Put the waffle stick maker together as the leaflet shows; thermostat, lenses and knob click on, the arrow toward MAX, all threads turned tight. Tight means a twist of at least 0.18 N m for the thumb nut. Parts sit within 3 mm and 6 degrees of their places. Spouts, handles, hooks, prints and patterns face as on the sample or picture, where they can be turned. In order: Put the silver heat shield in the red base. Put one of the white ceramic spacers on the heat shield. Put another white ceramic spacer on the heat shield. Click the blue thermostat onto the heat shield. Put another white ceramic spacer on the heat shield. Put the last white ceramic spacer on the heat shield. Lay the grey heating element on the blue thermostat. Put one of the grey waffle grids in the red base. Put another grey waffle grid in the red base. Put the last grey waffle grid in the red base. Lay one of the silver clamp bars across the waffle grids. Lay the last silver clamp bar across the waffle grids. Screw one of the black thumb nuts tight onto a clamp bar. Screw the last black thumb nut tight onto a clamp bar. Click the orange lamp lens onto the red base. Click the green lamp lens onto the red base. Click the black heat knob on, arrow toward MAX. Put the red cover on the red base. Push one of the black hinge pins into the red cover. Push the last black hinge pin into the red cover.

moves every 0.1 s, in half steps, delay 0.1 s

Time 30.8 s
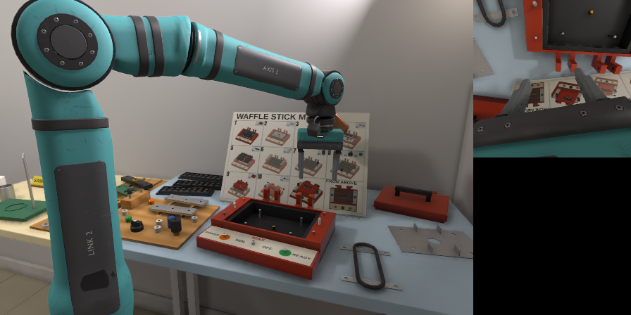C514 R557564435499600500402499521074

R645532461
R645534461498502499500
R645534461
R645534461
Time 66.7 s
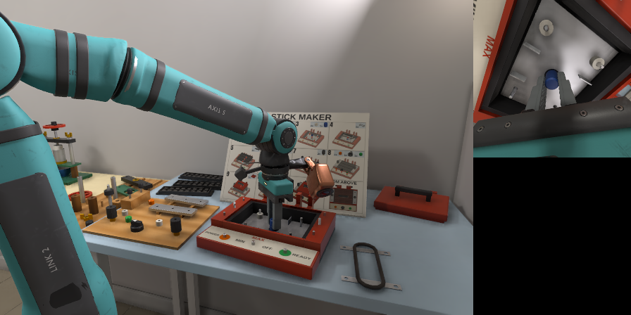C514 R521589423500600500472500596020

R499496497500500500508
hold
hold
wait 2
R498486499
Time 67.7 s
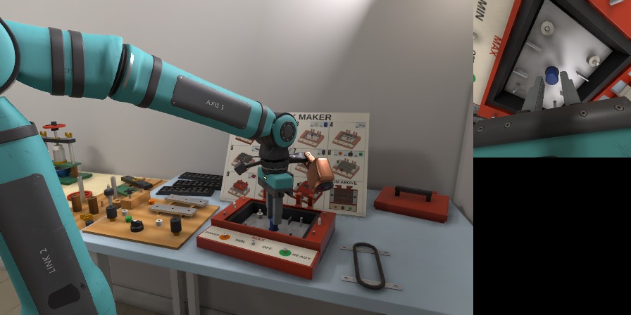C514 R520583423500600500470500596028

R406440512500482500500
R377458517500478500500
R362474518500478500500
R357486519502476501500
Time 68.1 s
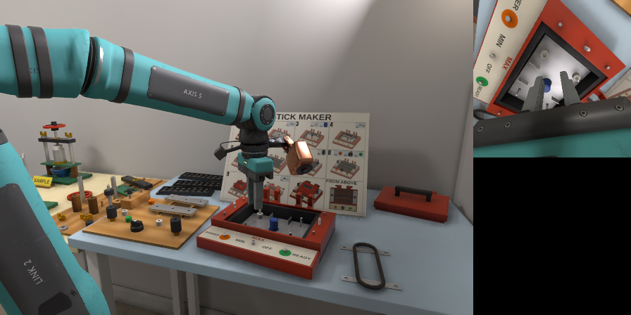C514 R504575425501600499460501592028

R354494520502476501509
R354496520502476501500
R354498520501478503500
R357502519501478503500
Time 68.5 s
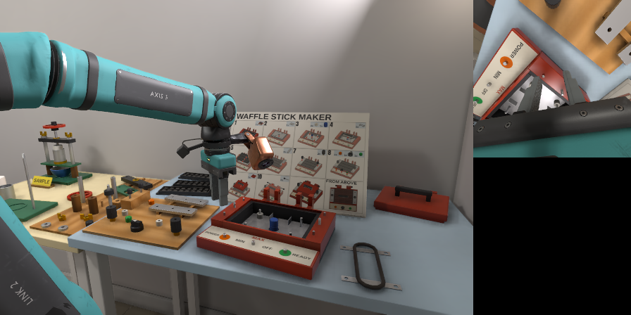C514 R481574429501600500449501586037

R360504519501478503500
R364512519501478503500
R369520519501478503500
R381536517501478503500
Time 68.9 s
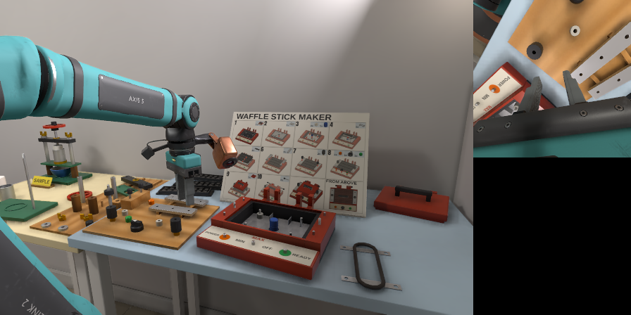C514 R459576432501600500439501579037

R396554516501480503500
R424560510501484503500
R453556506501488503500
R478538502
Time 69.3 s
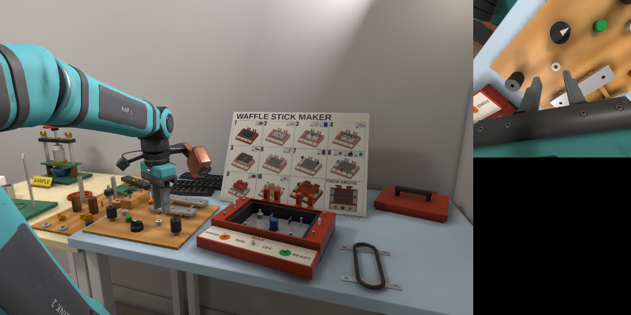C514 R446583434501600500432501573037

R493522501
R498508499
hold
hold
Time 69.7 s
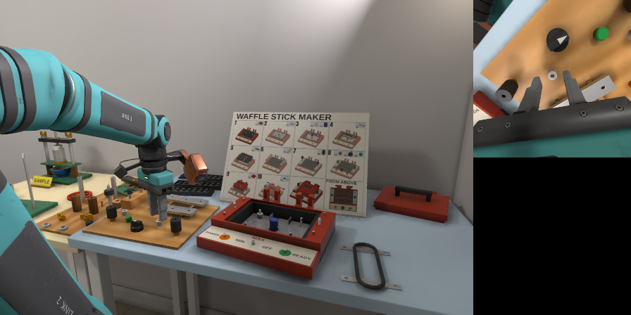C514 R444587434500600500430500572037

R500508500
R500518500
R500526500
R500526500
R501520498
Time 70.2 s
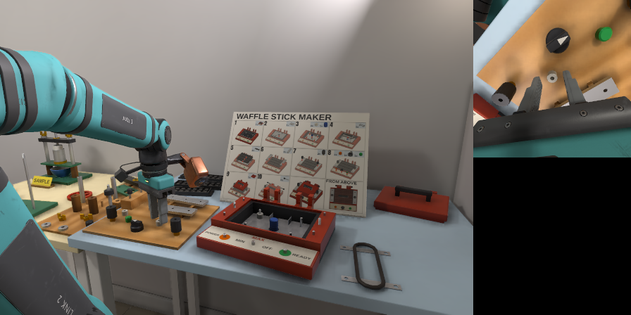C514 R444590434500600500430500572037

hold
hold
hold
R498498499500500500463
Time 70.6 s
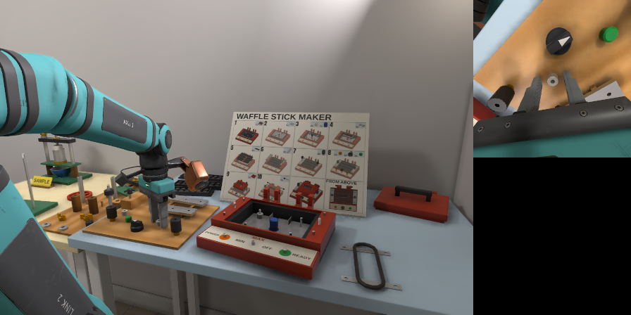C514 R444592434500600500430500572037

hold
hold
hold
hold
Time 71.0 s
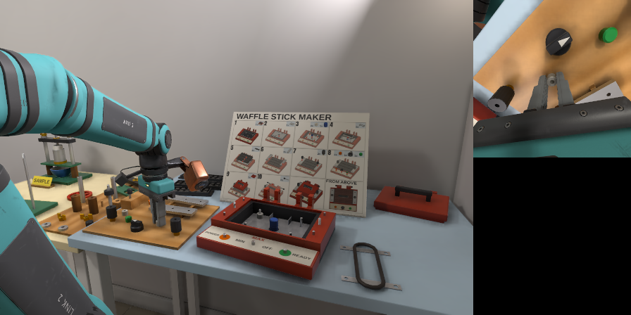C514 R444592434500600500430500572016

hold
R501488498
R503472499
R514446496
R529428489
R557420479500502500500
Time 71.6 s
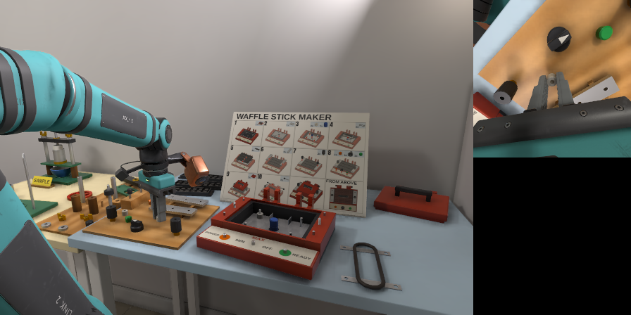C514 R446585434500600500430500572016

R585426469
R605444462
R616462459499502497500
R621476459
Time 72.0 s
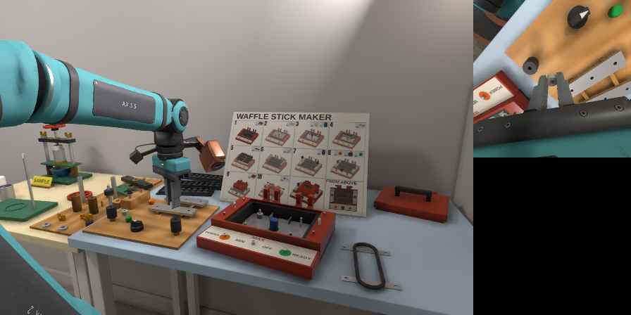C514 R460575429499600500431499572016

R622488457
R625494455499502497500
R630498455
R633500452
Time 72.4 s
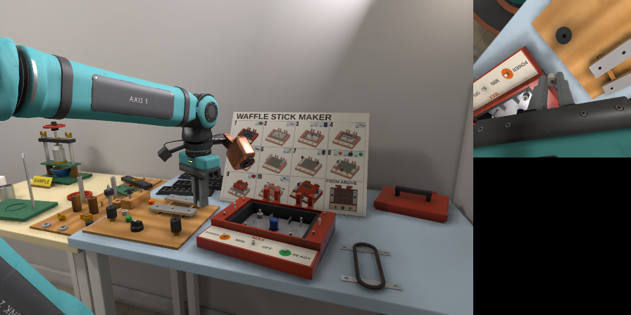C514 R480574422499600501432499573016

R635500453498502499500
R636502452
R638502453
R638506453497502496500
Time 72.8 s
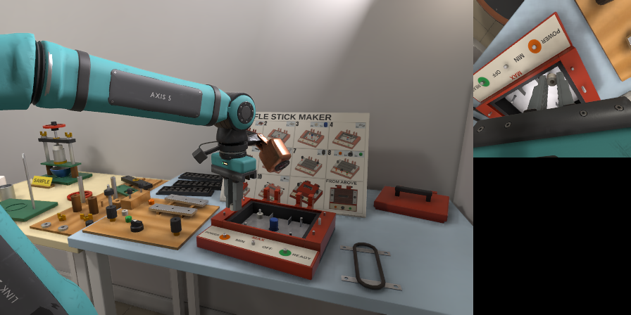C514 R501574415499600501433499574016

R636510452
R628522454499502497500
R616532459498502499500
R586540468
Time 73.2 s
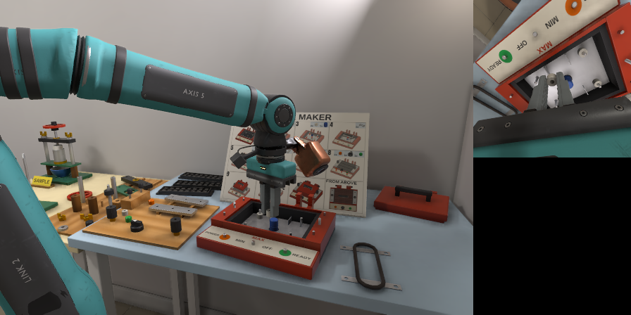C514 R522577408499600500433499575016

R555540480
R525532488
hold
hold
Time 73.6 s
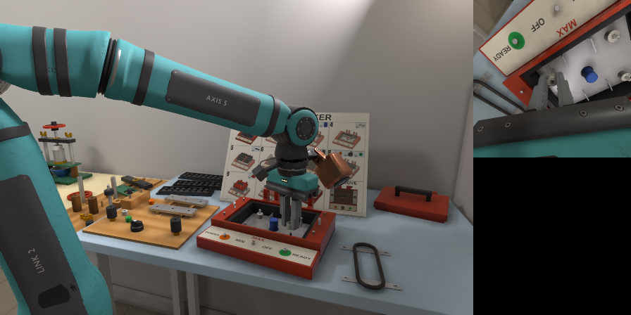C514 R529582406500600499434500575016

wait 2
R500500500
R500504500
R500508500
R498512499
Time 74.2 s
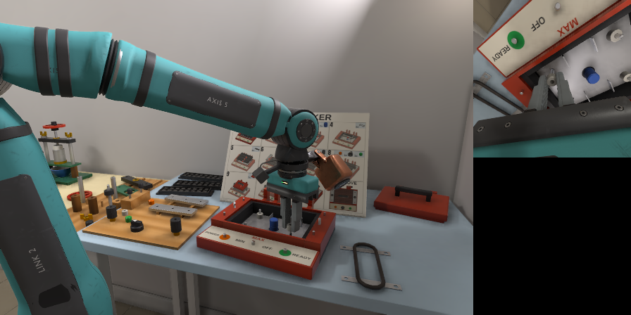C514 R529583406500600499434500575016

R498514499
R498514499
R499514497
R499514497
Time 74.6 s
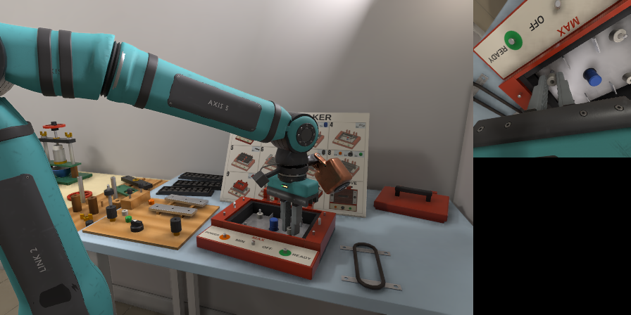C514 R529585406500600499434500575016

R499512497
R498512499
R498512499
R498514499
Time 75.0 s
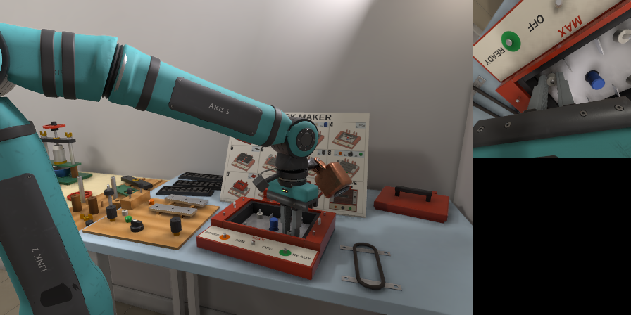C514 R529588406500600499434500575016

R498514499
R499514497
hold
hold
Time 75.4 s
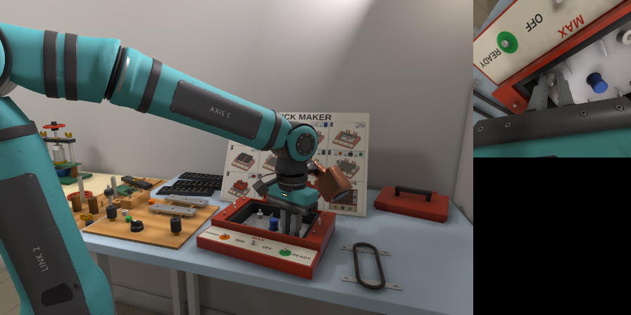C514 R529590406500600499434500575016

hold
R498500499501500498510
R498500499500500500509
hold
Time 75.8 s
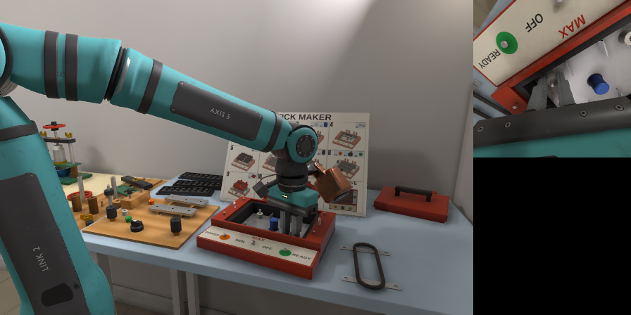C514 R529591406500600500434500575025

hold
hold
hold
R498486499
R498472499
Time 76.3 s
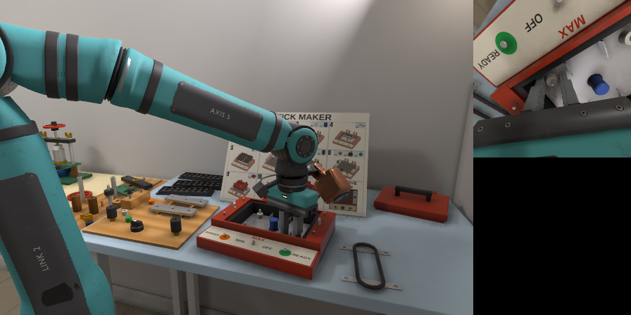C514 R529590406500600499434500575025

R486446504
R469428510
R436424524
R407434536
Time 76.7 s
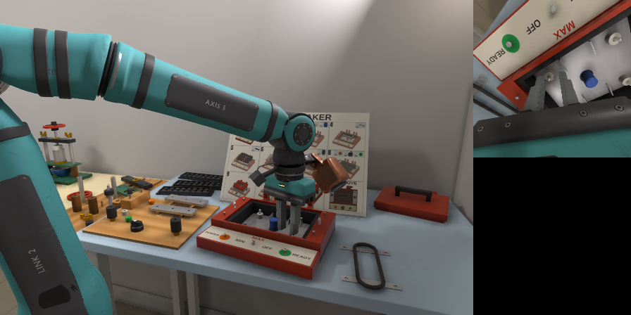C514 R525581407500600499434500575025

R384454546500498500500
R373470549502498501513
R367484550502498501500
R366492549
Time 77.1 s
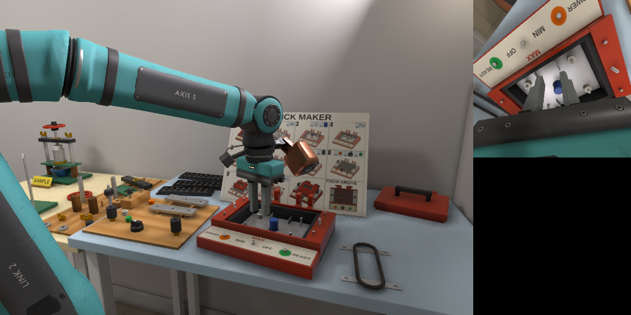C514 R506575415500600499433501574038

R366496552502498501500
R366498552
R368498553
R369500551
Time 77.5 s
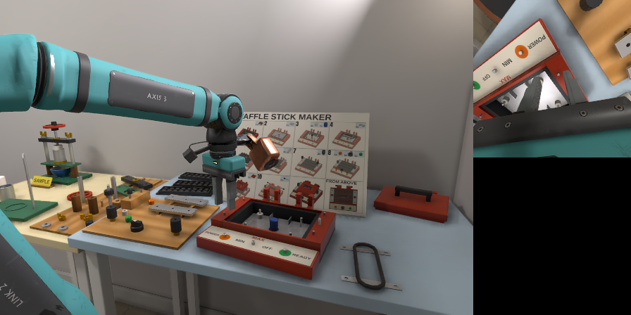C514 R485575424501600499432501574038

R370500549
R372500550501498503500
R372500550
R372500550
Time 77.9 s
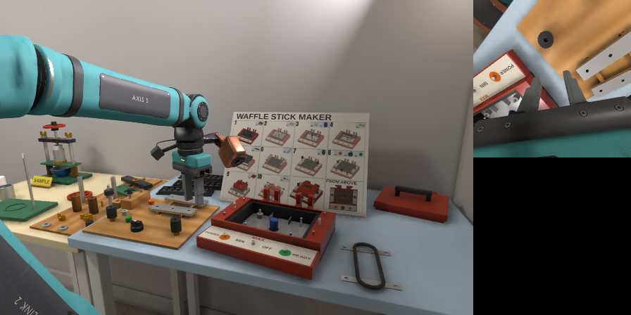C514 R465575432501600499432501573038

R371500552
R368500553502498501500
R367502555
R365504554501498503500
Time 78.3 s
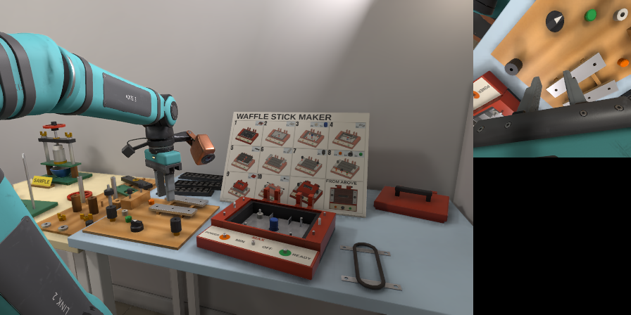C514 R444575440502600500431501573038

R365512554
R366520552
R380536548501498503500
R398552540
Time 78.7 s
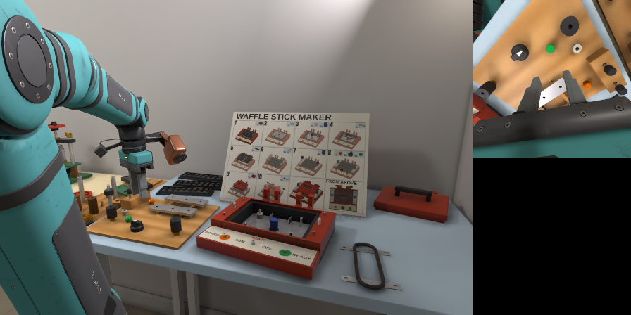C514 R423577448501600500431501572038

R428558527
R457554515
R480538507
hold
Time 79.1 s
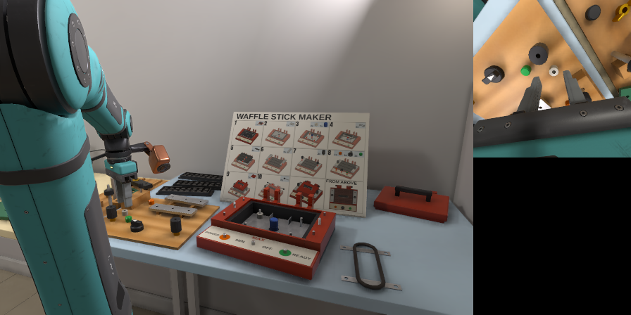C514 R414586452501600500430500572038

hold
hold
hold
R501508498
R501518498
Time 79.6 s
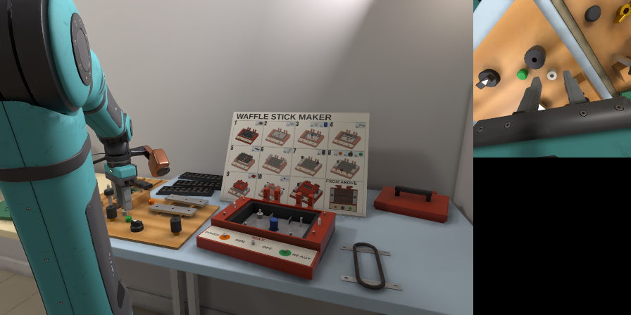C514 R414587452500600500430500572038

R501526498
R499526497
R499518497
R499510497
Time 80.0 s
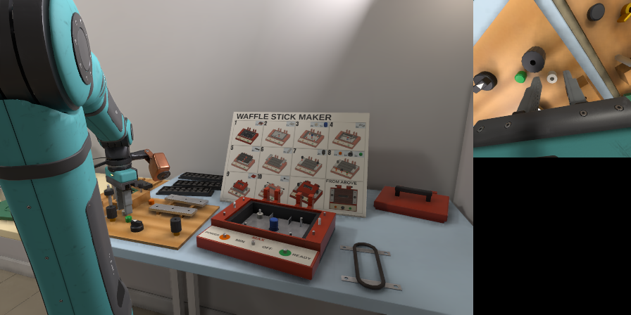C514 R414591452500600500430500572038

hold
hold
R501498498500500500462
hold
